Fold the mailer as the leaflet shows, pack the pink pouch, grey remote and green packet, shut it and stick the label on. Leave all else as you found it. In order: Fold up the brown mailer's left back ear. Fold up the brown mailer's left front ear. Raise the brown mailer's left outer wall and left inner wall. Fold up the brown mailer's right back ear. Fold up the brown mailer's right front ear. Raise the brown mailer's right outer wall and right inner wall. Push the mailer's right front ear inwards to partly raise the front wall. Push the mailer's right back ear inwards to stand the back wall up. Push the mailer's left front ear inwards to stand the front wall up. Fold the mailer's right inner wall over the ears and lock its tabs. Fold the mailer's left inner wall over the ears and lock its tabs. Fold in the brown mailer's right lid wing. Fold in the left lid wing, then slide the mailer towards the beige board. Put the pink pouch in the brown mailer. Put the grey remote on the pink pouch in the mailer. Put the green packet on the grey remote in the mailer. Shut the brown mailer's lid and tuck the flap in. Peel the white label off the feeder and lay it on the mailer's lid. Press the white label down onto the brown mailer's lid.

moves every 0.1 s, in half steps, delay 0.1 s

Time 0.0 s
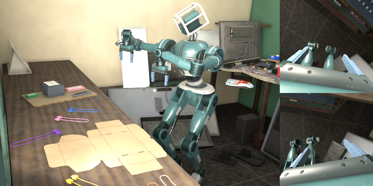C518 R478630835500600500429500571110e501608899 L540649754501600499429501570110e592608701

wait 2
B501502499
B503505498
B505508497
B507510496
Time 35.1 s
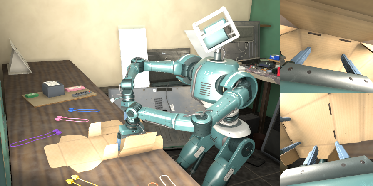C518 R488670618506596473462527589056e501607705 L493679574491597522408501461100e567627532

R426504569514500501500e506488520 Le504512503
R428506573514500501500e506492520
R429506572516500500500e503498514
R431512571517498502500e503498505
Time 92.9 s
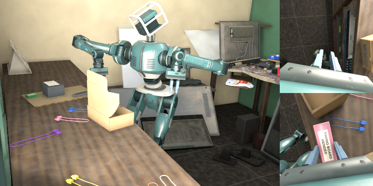C518 R441650715508598482409500459049e395588790 L555638670493599489401492490022e628606697

R574504397497464499500e548498381
R573502395497478499500e556502388
R571500396e566502394
R564502391e571508403
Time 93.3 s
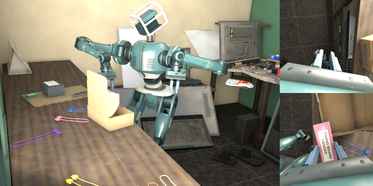C518 R457651693513598484420500439049e405586764 L555638670494599489401492490022e628606697

R547504384e575516410
R525508378e577522420
R505512373497500499500
R494512399
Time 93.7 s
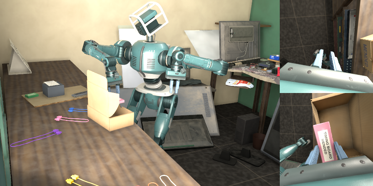C518 R466652669513598484421501439049e421589745 L555638670493599489401492490022e628606697

R493506449
hold
hold
hold
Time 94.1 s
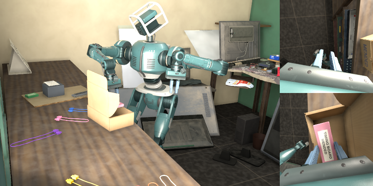C518 R465653660513598484421500439049e430594737 L555638670493599489401492490022e628606697

hold
R497500499
R496500497
hold
hold
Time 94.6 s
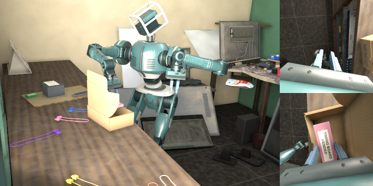C518 R464653659513598483420500439049e430594737 L555638670493599489401492490022e628606697

hold
R500540500
R500580500
R500598500e502544495
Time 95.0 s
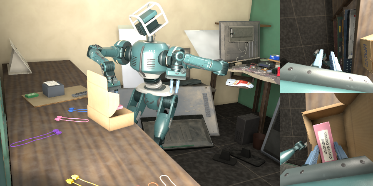C518 R464659659513598484420500439049e430595737 L555638670493599489401492490022e628606697

R500588500
R502570499
R500550500
R500524500
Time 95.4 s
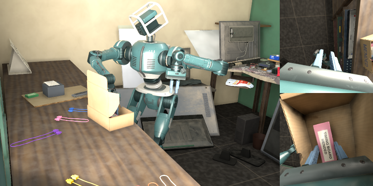C518 R464675659512598484420500439049e431605736 L555638670493599489401492490022e628606697

hold
R500500500
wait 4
R501500502
hold
hold
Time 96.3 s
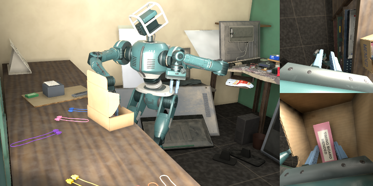C518 R465678659512598484420500439049e431607736 L555638670493599489401492490022e628606697

hold
R500500500500500500518
hold
hold
hold
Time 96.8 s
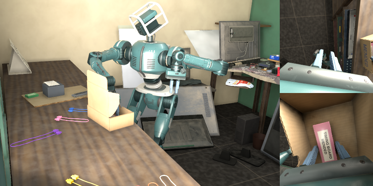C518 R465678659512598484420500439062e431607736 L555638670493599489401492490022e628606697

hold
hold
R500478500
R500438500
R498402505e488444511
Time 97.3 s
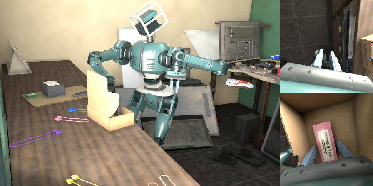C518 R465677659512598484421500439067e431606736 L555638670493599489401492490022e628606697

R500386516e485432515
R502402546e467434531
R506440588e443448551
R492472616e426462569
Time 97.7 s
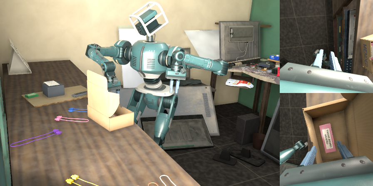C518 R465655664513598483420500439067e426593740 L555638670493599489401492490022e628606697

R470488622e420474584
R450496618e424486591
R434502610e427496600
R425502606504512500500
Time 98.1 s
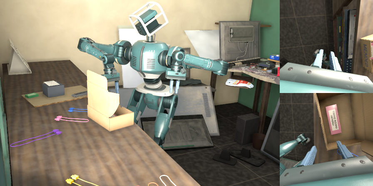C518 R460651688513598482420499439067e410586758 L555638670493599489401492490022e628606697

R421502603507530501500
R420502601509548500500
R419502600511560499500e465504612
R419502598512564501500e473508612
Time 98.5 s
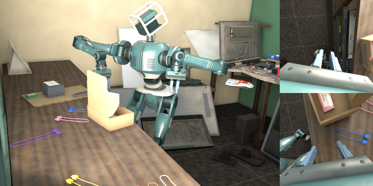C518 R444651710509598484410501456067e397587781 L555638670493599489401492490022e628606697

R419502598512566501500e482518614
R419502598513568500500e489526615
R419500598513568500500e497536613
R419500598512566501500e506542613
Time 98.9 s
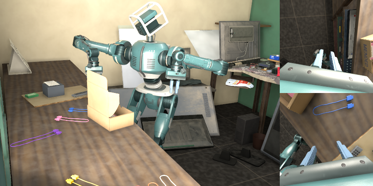C518 R427651732504599488400504503067e393590806 L555638670493599489401492490022e628606697

R418500596512566501500
R421506594512568501500
R427514589512568501500
R442536570509554500500
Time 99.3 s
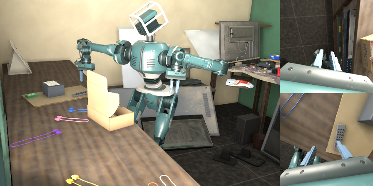C518 R411651753500600495413503550067e396600829 L555638670493599489401492490022e628606697

R464562542506528499500
R482562521
R493534508
hold
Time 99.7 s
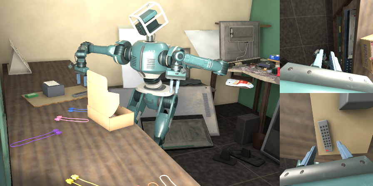C518 R402661764500600500428500570067e400607838 L555638670493599489401492490022e628606697

hold
R499530503500502500487
R501560506500504500500
R501562506500504500500
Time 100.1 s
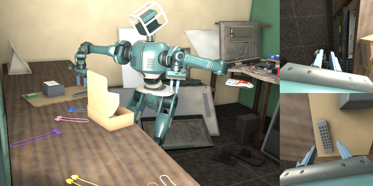C518 R402664764500600500429500570062e400607839 L555638670493599489401492490022e628606697

R501548502
R500534500
R500526500
hold
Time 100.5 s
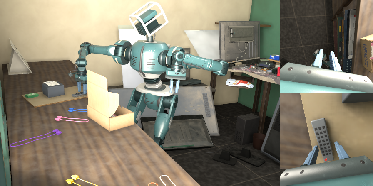C518 R402676765500600500430500571054e400608838 L555638670493599489401492490022e628606697

R500504500
hold
hold
R502500499500500500497
hold
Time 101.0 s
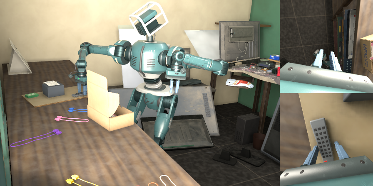C518 R402677765500600500430500571054e400608838 L555638670493599489401492490022e628606697

R500500500500500500497
R500500500500500500497
R500500500500500500497
R500500500500500500497
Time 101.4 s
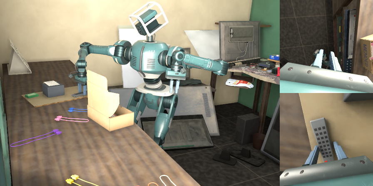C518 R402677765500600500430500571047e400608838 L555638670493599489401492490022e628606697

R500500500500500500497
R500500500500500500497
R500500500500500500497
R500500500500500500497
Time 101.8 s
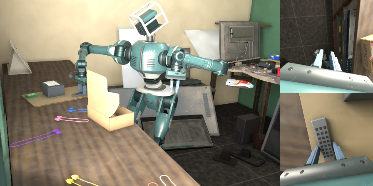C518 R402677765500600500430500571041e400608838 L555638670493599489401492490022e628606697

R500500500500500500497
hold
R500500500500500500497
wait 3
R498484501
R498456501
R500422500
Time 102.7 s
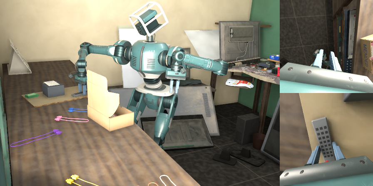C518 R402676765500600500430500571040e400608838 L555638670493599489401492490022e628606697

R500396500
R508394489501492502500
R524408469501480502500
R543436445502464499500
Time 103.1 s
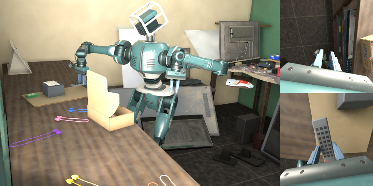C518 R403656764500600500428500570040e400607838 L555638670493599489401492490022e628606697

R557466424502448499500e470448410
R567488412502440499500e474444392
R570494406500438500500e483444384
R572496405500438500500
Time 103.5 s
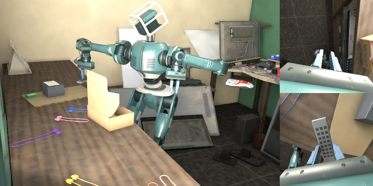C518 R414647748500600500409500541040e394596820 L555638670493599489401492490022e628606697

R572496405499438498500
R572498405499436498500
R571496403499436498500e524472380
R571496403500436500500
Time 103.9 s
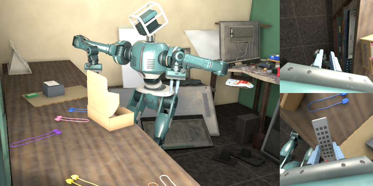C518 R429646728500600501400500495040e395588793 L555638670493599489401492490022e628606697

R573496402499438498500
R570498401499444498500
R563500398497452499500e558498396
R557506395498468501500e565502402
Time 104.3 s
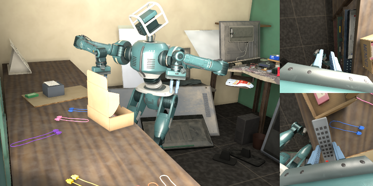C518 R445645706500600501412501452040e403585768 L555638670493599489401492490022e628606697

R550512389498486501500e571510408
R545516385e579520410
R542516384e587524417
R541516390e594528425
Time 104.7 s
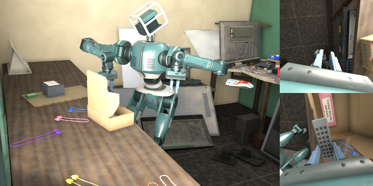C518 R456647683500600501421500439040e419587747 L555638670494599489401492490022e628606697

R537516399e598530434
R532512411497502499500e598528445
R516508446
R502504478
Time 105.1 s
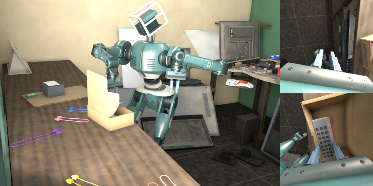C518 R464651662500600501421501439040e440593732 L555638670493599489401492490022e628606697

hold
hold
hold
hold
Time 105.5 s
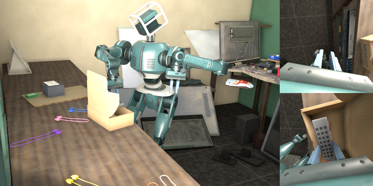C518 R465651659500600500420500439040e443594731 L555638670493599489401492490022e628606697

R498538501
R500576500
R500594500
R500584500
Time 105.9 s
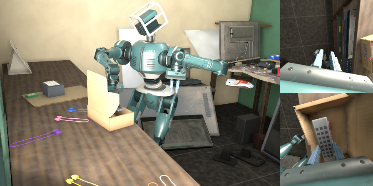C518 R465662659500600500420500440040e443598731 L555638670493599489401492490022e628606697

R500568500
R500548500e506520494
R500524500
R500506500
